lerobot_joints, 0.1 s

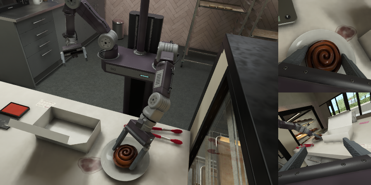R joints 84 36 138 59 88 15, 297 -286 160, 80 59 -9, 57 -80 -17, 110. L joints 5 60 60 42 35 113, 696 146 27, 53 -33 -78, -53 -85 0, 98. Torso joints 660. Camera 1096 258 690, -77 -15 -62, -27 96 9
{"right_j1.pos": 84.0, "right_j2.pos": 35.5, "right_j3.pos": 138.1, "right_j4.pos": 59.2, "right_j5.pos": 88.3, "right_j6.pos": 15.0, "right_grip.pos": 100, "left_j1.pos": 5.3, "left_j2.pos": 60.2, "left_j3.pos": 60.2, "left_j4.pos": 42.2, "left_j5.pos": 34.5, "left_j6.pos": 112.6, "left_grip.pos": 89, "t1.pos": 659.7}

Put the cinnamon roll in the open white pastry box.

{"right_j1.pos": 84.2, "right_j2.pos": 35.6, "right_j3.pos": 138.1, "right_j4.pos": 59.0, "right_j5.pos": 88.3, "right_j6.pos": 14.9, "right_grip.pos": 100, "left_j1.pos": 4.9, "left_j2.pos": 56.1, "left_j3.pos": 64.7, "left_j4.pos": 45.3, "left_j5.pos": 32.5, "left_j6.pos": 110.8, "left_grip.pos": 86, "t1.pos": 659.8}
